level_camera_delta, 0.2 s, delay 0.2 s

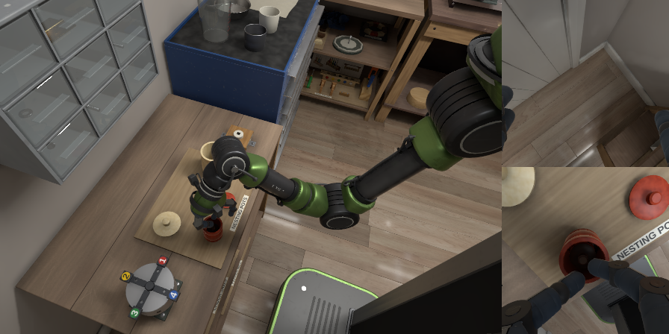R -59 720 341, 4 100 2, 75 -5 65, 24, tips 0 -9 145, 12 11 147, -12 52 147. L -294 717 -284, -36 92 -16, -49 -4 87, 126, tips 0 75 145, 12 -74 147, -12 -74 147. Camera 1572, 5 81 59, 100 -6 0

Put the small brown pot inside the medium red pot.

R500489500500500500499t500500500i500499499m500500500 L500500500
